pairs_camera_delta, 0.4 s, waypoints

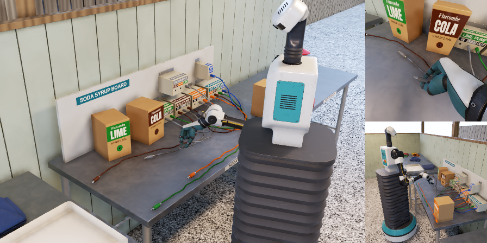R 10 115 2027, -29 96 5, -78 -26 56, 1, tips 15 35 124, 16 59 125, 7 44 65, -10 41 57, -22 41 52. Base. Camera 1053, 1 -90 -44

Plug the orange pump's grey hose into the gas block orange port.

position x=+10 y=-73 z=+15 rotation rx=+0.1 ry=+14.7 rz=+7.2 grip=-1 thumb thumb_x=+2 thumb_y=+16 thumb_z=-6 index index_x=+2 index_y=-15 index_z=-6 middle middle_x=+0 middle_y=+1 middle_z=-3 ring ring_x=-1 ring_y=+2 ring_z=-2 little little_x=+0 little_y=+1 little_z=-1 | base forward=+0 left=+0 turn_left=+0.1
